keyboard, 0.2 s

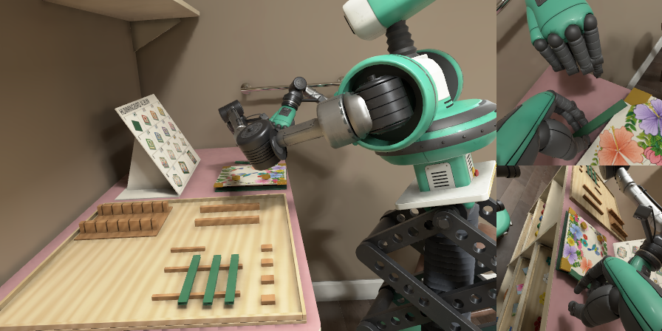R 95 319 1413, -18 98 11, -45 2 -89, 4, tips 15 33 124, 16 61 126, 7 43 74, -10 41 66, -21 39 60. L -5 358 1386, 1 100 5, -41 5 -91, 10, tips 15 -34 125, 24 -60 125, 6 -59 125, -10 -42 58, -21 -41 53. Base. Camera 385, -2 26 97, 100 7 0

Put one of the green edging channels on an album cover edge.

R> x1 L> x10 thumb -1 4 1 index 1 -2 1 middle 0 -2 1
